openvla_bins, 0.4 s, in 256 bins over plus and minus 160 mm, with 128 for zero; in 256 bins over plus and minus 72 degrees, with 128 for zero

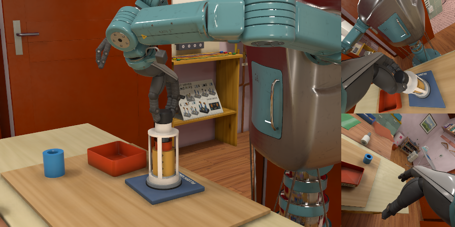R -148 -148 1314, 1 97 25, -98 6 -21, 96, tips 15 -12 123, 21 106 124, 4 106 125. L -15 1 1004, 1 97 24, -55 20 -81, 34, tips 14 -22 124, 21 -70 125, 4 -70 125. Base. Camera 447, -1 -97 -25

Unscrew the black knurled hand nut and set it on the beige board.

128 128 128 128 128 128 255 128 128 128 128 128 128 128 128 128 127 128 128 127 48 107 50 129 129 129 128 128 128 128 129 128 128 128 128
